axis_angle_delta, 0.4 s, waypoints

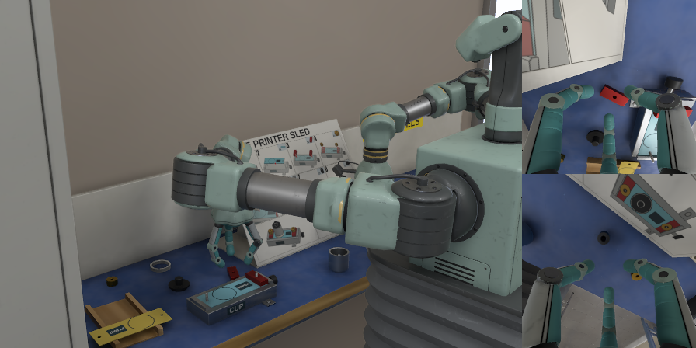R 432 -225 69, 1 1 -100, -1 -100 -1, 49, tips 0 -33 147, 28 16 147, -28 16 147. L 554 130 43, 0 0 -100, -88 -47 0, 51, tips 0 34 147, 29 -17 147, -30 -17 147. Base. Camera -401 982 672, 67 -67 -32, -70 -71 -1

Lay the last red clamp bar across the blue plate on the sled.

right position: -0.3 -7.6 -2.5; rotation: -0.05 0.09 1.00 7.3; gripper: 4.9; thumb: 0.0 0.0 0.0; index: 0.0 0.0 0.0; middle: 0.0 0.0 0.0
left position: 0.0 0.0 0.0; gripper: 5.2; thumb: 0.0 0.0 0.0; index: 0.0 0.0 0.0; middle: 0.0 0.0 0.0
base: 0.0 0.0 0.0
